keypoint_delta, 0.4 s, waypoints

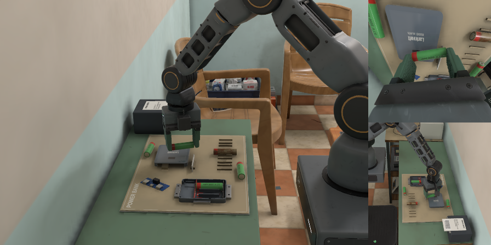R -26 558 1158, 0 100 1, 98 0 20, 64. Base. Camera 620, -1 40 92, 100 4 0

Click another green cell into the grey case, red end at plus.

R544500362509499517492500483
